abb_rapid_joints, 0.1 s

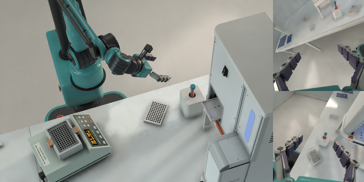R joints 74 -11 104 48 93 97, 305 -455 349, 70 24 -67, 22 -97 -12, 100. L joints 12 4 103 51 80 70, 551 85 375, 33 -71 -62, -92 -11 -37, 116. Torso joints 158. Camera -77 -1576 1778, 14 58 -80, 95 -30 -5
T_ROB_R: MoveAbsJ [74.3,-10.7,104.3,47.8,92.6,97.1], vmax, fine, tool0;
T_ROB_R: g_MoveTo 100.0;
T_ROB_L: MoveAbsJ [11.7,4.2,102.9,51.2,79.7,70.2], vmax, fine, tool0;
T_ROB_L: g_MoveTo 116.0;
Set_torso [158.0];

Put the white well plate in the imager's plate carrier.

T_ROB_R: MoveAbsJ [67.1,-12.3,104.6,37.4,89.0,96.2], vmax, fine, tool0;
